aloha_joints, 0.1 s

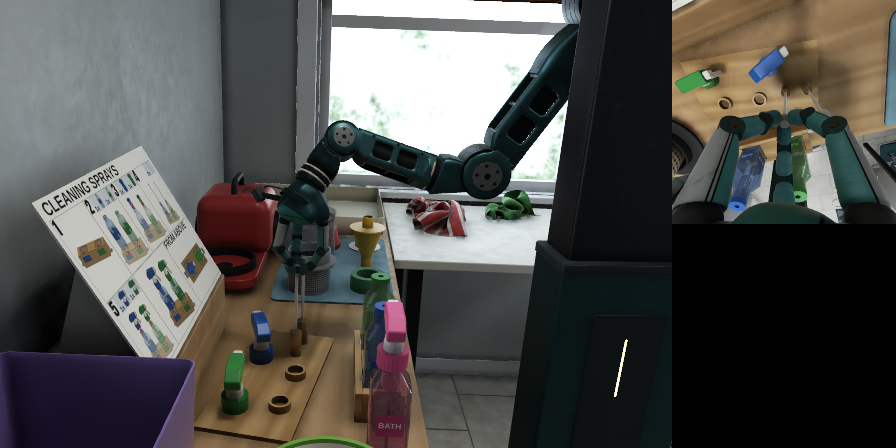R joints -86 24 84 26 -72 138, 64 505 193, 0 8 -100, 61 -79 -6, 9, tips 0 -12 152, 12 7 152, -10 6 152. Torso joints 797. Base. Camera -972 504 602, 95 -6 -30, -5 -100 3
[-1.510, 0.418, 1.457, 0.459, -1.258, 2.407, 0.06, 0.000, -0.012, 0.152, 0.012, 0.007, 0.152, -0.010, 0.006, 0.152, 0.797, 0.000, 0.000, 0.000]

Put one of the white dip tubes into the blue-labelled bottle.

[-1.510, 0.414, 1.448, 0.460, -1.246, 2.401, 0.00, 0.000, -0.003, 0.147, 0.000, 0.000, 0.145, 0.003, -0.002, 0.144, 0.818, 0.000, 0.000, 0.000]
